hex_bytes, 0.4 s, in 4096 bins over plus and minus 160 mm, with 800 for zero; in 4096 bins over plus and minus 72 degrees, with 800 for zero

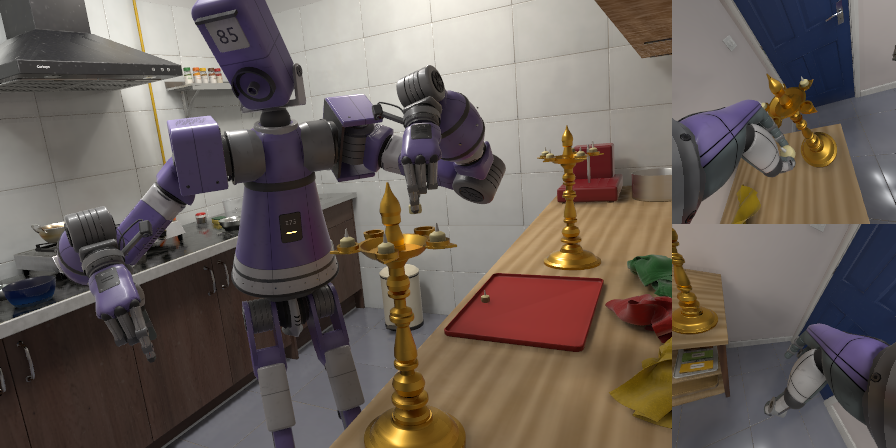R -343 311 781, 24 97 8, 32 0 -95, 52, tips 15 1 125, 15 93 126, 6 43 74, -10 40 66. L 118 153 872, -7 100 0, 15 1 99, 8, tips 15 -30 124, 15 -61 125, 6 -45 63, -10 -42 56. Base. Camera 505, -2 19 98, 99 12 0

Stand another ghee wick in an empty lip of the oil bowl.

80080080080080080074F800800800800800800800800800800800800A8B4C879B8027FB7EFFFF800800800800800800800800800800800800800800800
